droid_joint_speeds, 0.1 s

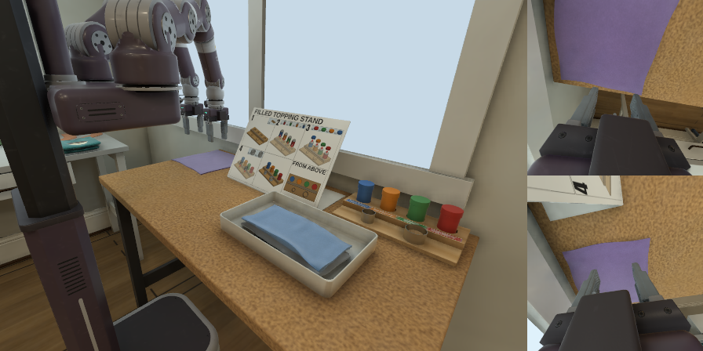R joints -39 75 -14 81 0 38 130, 454 134 138, 0 -1 -100, -100 0 0, 60. L joints 18 53 10 97 0 21 -108, 454 321 138, -1 0 -100, -100 -1 1, 60. Torso joints 845. Base. Camera -173 -756 393, 67 65 -37, 70 -71 2

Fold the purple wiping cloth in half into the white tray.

[0.00, -0.01, 0.00, 0.01, 0.00, -0.01, 0.01, 0.36, 0.00, -0.01, 0.00, 0.01, 0.00, -0.01, -0.01, 0.36, 0.000, 0.020, 0.020, 0.00]
